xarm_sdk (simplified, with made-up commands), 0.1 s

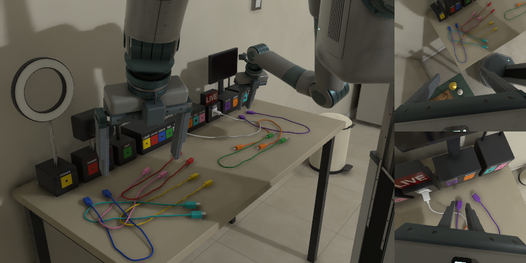R 211 -763 821, 15 -31 -94, -92 -40 -1, 33. L 506 187 1072, 15 -31 -94, -89 -45 0, 128. Base. Camera 397 848 1425, 1 -91 -41, -100 -1 0
right.set_servo_cartesian([211.0, -762.9, 820.5, -179.4, -20.2, -66.8])
right.set_gripper_position(217)
left.set_servo_cartesian([506.2, 187.1, 1072.3, -179.9, -20.1, -63.4])
left.set_gripper_position(850)
base.move(0.0, 0.0, 0.0)

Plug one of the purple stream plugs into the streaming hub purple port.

right.set_servo_cartesian([211.9, -763.3, 812.6, -179.9, -19.9, -67.1])
left.set_servo_cartesian([506.0, 187.1, 1072.4, -179.9, -20.1, -63.4])
base.move(0.0, 0.1, 0.0)
